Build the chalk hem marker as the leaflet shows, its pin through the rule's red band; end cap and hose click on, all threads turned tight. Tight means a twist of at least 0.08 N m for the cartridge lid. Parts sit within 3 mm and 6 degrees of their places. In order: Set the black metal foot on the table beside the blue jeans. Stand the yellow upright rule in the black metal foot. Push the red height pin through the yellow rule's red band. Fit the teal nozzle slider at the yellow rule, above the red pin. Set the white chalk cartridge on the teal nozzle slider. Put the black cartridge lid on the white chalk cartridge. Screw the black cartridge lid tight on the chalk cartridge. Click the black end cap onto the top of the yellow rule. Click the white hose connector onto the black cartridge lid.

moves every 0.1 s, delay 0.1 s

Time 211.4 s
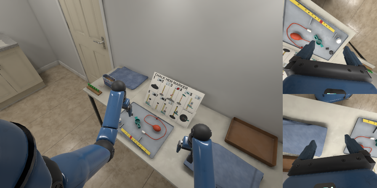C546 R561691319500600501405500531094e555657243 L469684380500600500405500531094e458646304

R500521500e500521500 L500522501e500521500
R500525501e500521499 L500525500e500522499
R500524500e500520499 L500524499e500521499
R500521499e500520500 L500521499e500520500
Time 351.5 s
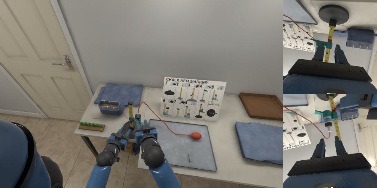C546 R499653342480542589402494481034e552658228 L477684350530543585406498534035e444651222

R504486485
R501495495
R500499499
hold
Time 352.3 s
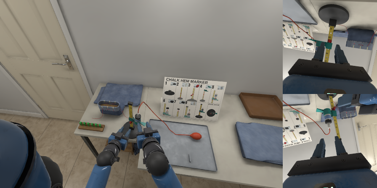C546 R500650338480542589402494481034e553659226 L477684350529543585406498534035e444651222

hold
R500500500
hold
hold
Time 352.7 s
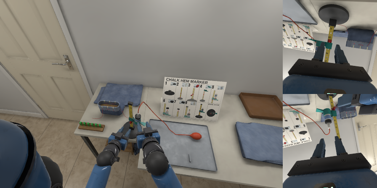C546 R500650339480542589402494481034e553659226 L477684350529543585406498534035e444651222

hold
hold
hold
hold
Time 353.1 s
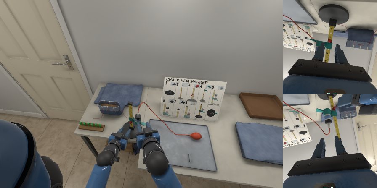C546 R500650339480542589402494481034e553659227 L477684350529543585406498534035e444651222

hold
hold
hold
hold
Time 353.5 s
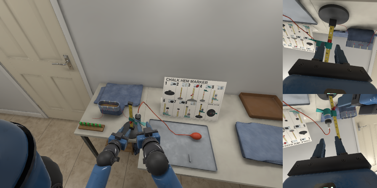C546 R500650339480542589402494481034e553659227 L477684350529543585406498534035e444651222

done
